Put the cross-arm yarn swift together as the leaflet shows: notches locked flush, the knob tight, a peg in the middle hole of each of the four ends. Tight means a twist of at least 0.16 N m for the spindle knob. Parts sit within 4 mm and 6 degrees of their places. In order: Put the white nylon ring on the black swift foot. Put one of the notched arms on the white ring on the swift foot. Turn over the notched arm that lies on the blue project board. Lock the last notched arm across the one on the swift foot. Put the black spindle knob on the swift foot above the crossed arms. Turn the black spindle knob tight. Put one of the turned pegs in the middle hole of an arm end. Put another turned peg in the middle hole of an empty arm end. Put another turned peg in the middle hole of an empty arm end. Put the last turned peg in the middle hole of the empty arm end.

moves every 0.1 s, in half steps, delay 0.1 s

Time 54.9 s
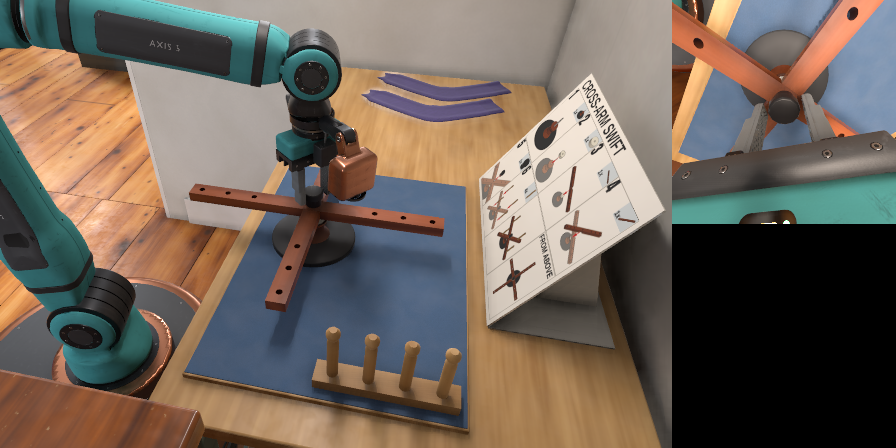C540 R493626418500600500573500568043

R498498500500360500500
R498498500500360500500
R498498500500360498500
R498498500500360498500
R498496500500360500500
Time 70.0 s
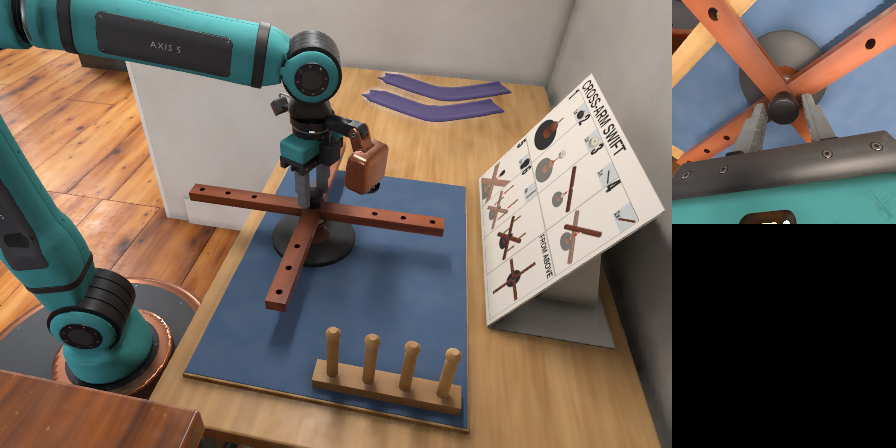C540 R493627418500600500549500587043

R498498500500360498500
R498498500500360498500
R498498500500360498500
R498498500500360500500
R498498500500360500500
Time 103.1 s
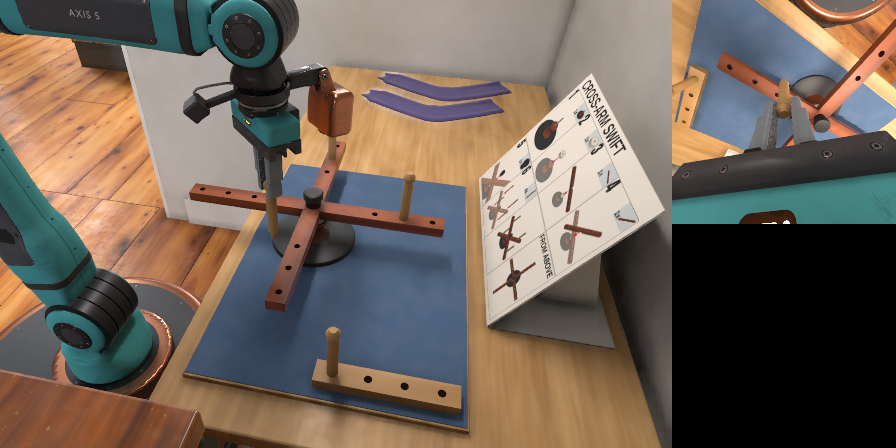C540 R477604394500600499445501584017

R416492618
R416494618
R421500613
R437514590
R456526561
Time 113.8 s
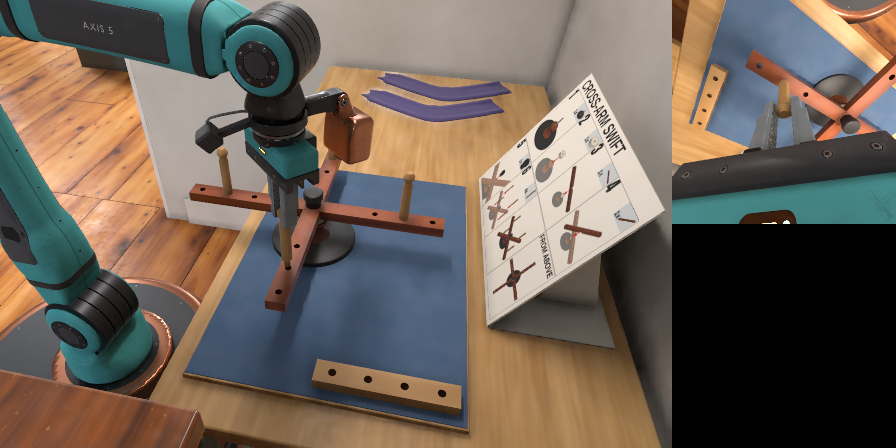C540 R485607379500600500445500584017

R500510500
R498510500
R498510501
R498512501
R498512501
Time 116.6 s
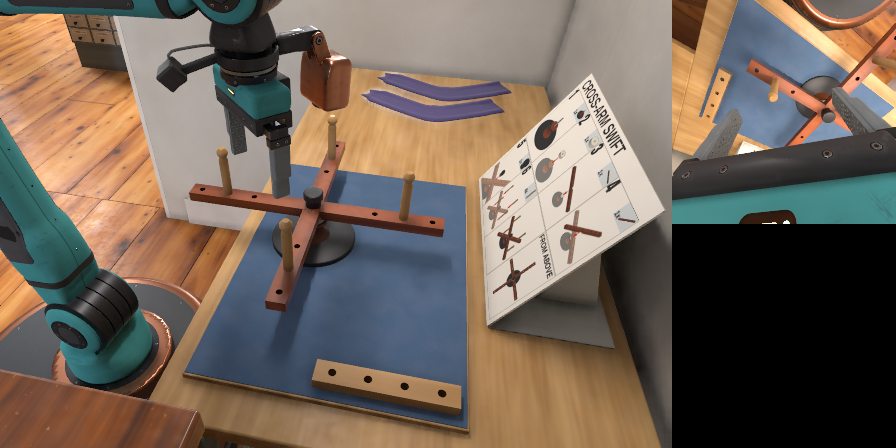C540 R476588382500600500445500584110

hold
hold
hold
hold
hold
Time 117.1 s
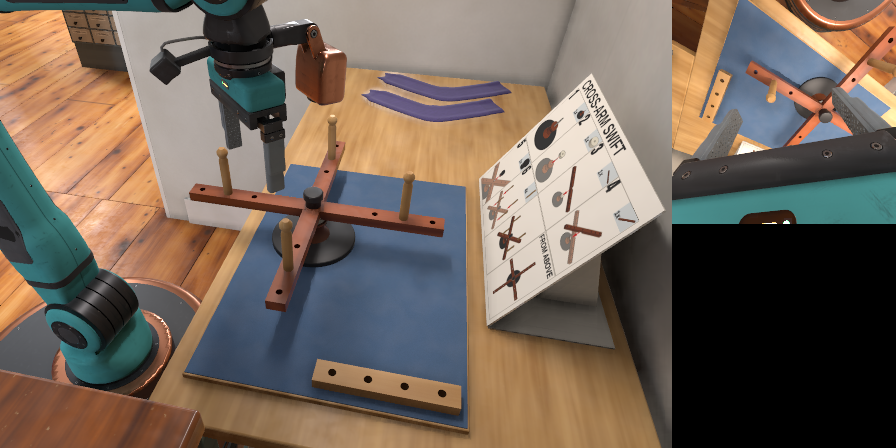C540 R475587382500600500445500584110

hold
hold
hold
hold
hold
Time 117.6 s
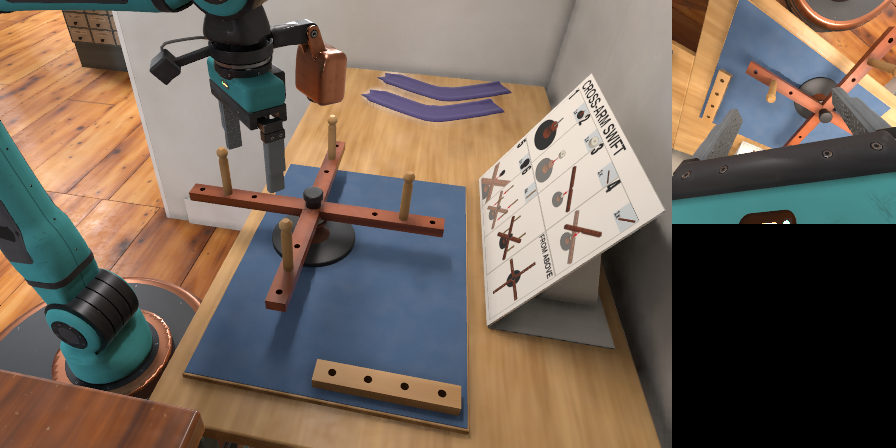C540 R475587382500600500445500584110

done
